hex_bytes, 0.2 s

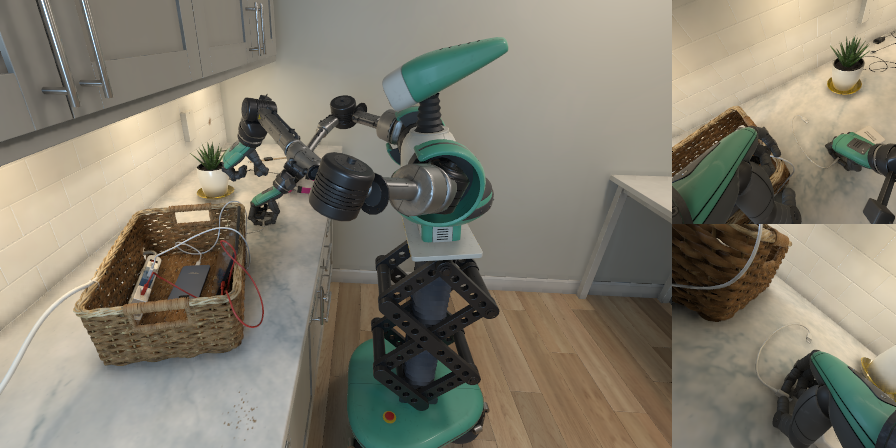R -235 584 1085, -5 99 -11, -99 -6 -12, 0, tips 17 36 106, 19 54 108, 6 44 74, -10 40 66, -22 39 60. L -229 366 949, 22 93 29, 97 -18 -14, 29, tips 16 -16 107, 16 -77 108, 6 -43 74, -10 -40 66, -21 -39 60. Base. Camera 1494, 0 47 88, 100 -1 0

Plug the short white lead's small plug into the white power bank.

800800800800800800FFF80D83A7E581A7C37E08077FD7DD8018027E480B8007E5800800800800800800B38800800800800800800800800800800800800800800800800800800
